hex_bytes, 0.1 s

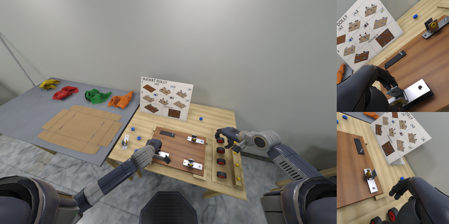R 308 597 297, -1 100 1, -42 -1 91, 54, tips 15 13 125, 24 81 126, 6 81 125, -10 40 66, -22 39 60. L -68 673 272, 0 100 2, -23 2 -97, 29, tips 15 -24 124, 24 -69 125, 5 -68 125, -10 -41 57, -21 -41 52. Base. Head 0 49. Camera 758, 0 75 66, 100 0 0

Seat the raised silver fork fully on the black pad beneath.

8008008008008008007078008008008008008008008008008008008008008008008088038087D484181BD91800800800800800800800800800800800800800800800800800800800800
